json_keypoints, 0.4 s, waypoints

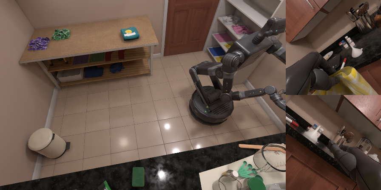R 596 -157 889, 69 -20 -70, 67 -18 72, 0, tips 64 95 79, 23 80 105, 5 85 111, -13 78 106, -32 68 91. L 559 60 1059, 49 -9 -87, -86 14 -50, 0, tips 16 -38 125, 19 -53 126, 4 -53 125, -12 -46 121, -28 -49 109. Base. Camera 544 -1256 1863, -54 26 -80, 48 87 -4
{"right": {"points": [513.0, -133.0, 972.9, 589.0, -155.2, 882.2, 602.5, -158.9, 896.6], "thumb": [64.4, 95.3, 79.4], "index": [23.2, 80.1, 105.1], "middle": [4.8, 84.6, 110.8], "ring": [-13.3, 78.4, 106.0], "little": [-31.6, 68.3, 90.8]}, "left": {"points": [500.3, 69.9, 1162.7, 550.5, 61.0, 1053.6, 567.7, 58.2, 1063.6], "thumb": [16.3, -37.9, 125.4], "index": [19.0, -53.0, 126.2], "middle": [3.9, -53.1, 125.2], "ring": [-12.3, -46.5, 120.9], "little": [-27.8, -48.6, 109.3]}, "base": [0.0, 0.0, 0.000]}

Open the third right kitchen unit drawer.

{"right": {"points": [512.4, -133.9, 973.3, 588.5, -156.2, 882.6, 601.9, -159.8, 897.0]}, "left": {"points": [499.5, 68.7, 1163.4, 549.7, 59.8, 1054.3, 567.0, 57.0, 1064.3], "thumb": [17.8, -64.0, 114.6], "index": [19.4, -37.6, 120.5], "middle": [4.4, -46.9, 122.1]}, "base": [-39.6, -42.7, -0.252]}
